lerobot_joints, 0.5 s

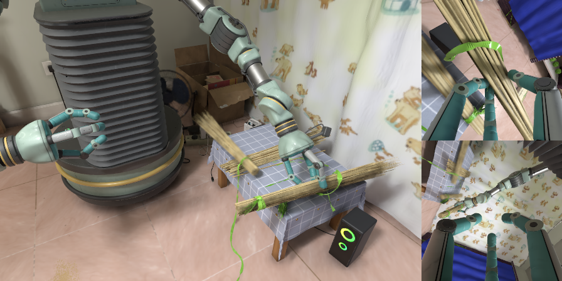R joints 29 27 -27 68 -84 97 57, 491 -93 530, -5 100 0, 1 0 100, 42, tips 0 -29 147, 25 15 147, -25 14 147. L joints 52 27 -72 31 -133 18 11, 726 377 339, 73 4 -69, 69 -12 72, 28, tips 0 41 147, 8 -10 147, -8 -10 147. Torso joints 24. Camera 1063 -102 834, -74 38 -56, 47 88 -2
{"right_j1.pos": 29.4, "right_j2.pos": 26.7, "right_j3.pos": -26.9, "right_j4.pos": 67.8, "right_j5.pos": -84.2, "right_j6.pos": 97.3, "right_j7.pos": 57.4, "right_grip.pos": 29, "right_thumb_x.pos": 0.0, "right_thumb_y.pos": -29.0, "right_thumb_z.pos": 146.7, "right_index_x.pos": 25.0, "right_index_y.pos": 14.6, "right_index_z.pos": 146.9, "right_middle_x.pos": -24.8, "right_middle_y.pos": 14.4, "right_middle_z.pos": 146.8, "left_j1.pos": 51.7, "left_j2.pos": 26.6, "left_j3.pos": -71.7, "left_j4.pos": 31.5, "left_j5.pos": -132.9, "left_j6.pos": 17.8, "left_j7.pos": 10.9, "left_grip.pos": 20, "left_thumb_x.pos": 0.0, "left_thumb_y.pos": 41.2, "left_thumb_z.pos": 146.7, "left_index_x.pos": 8.1, "left_index_y.pos": -9.6, "left_index_z.pos": 146.9, "left_middle_x.pos": -7.9, "left_middle_y.pos": -9.6, "left_middle_z.pos": 147.0, "t1.pos": 24.4}

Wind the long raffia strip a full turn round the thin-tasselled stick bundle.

{"right_j1.pos": 29.4, "right_j2.pos": 26.7, "right_j3.pos": -26.9, "right_j4.pos": 67.8, "right_j5.pos": -84.2, "right_j6.pos": 97.4, "right_j7.pos": 57.4, "right_grip.pos": 30, "right_thumb_x.pos": 0.0, "right_thumb_y.pos": -29.1, "right_thumb_z.pos": 146.9, "right_index_x.pos": 25.6, "right_index_y.pos": 15.1, "right_index_z.pos": 146.8, "right_middle_x.pos": -24.9, "right_middle_y.pos": 14.1, "right_middle_z.pos": 146.8, "left_j1.pos": 50.1, "left_j2.pos": 28.5, "left_j3.pos": -73.9, "left_j4.pos": 36.1, "left_j5.pos": -136.6, "left_j6.pos": 26.1, "left_j7.pos": 12.4, "left_grip.pos": 9, "left_thumb_x.pos": 0.0, "left_thumb_y.pos": 11.7, "left_thumb_z.pos": 136.4, "left_index_x.pos": -5.3, "left_index_y.pos": 10.4, "left_index_z.pos": 134.6, "left_middle_x.pos": 6.8, "left_middle_y.pos": 8.0, "left_middle_z.pos": 135.1, "t1.pos": 24.4}
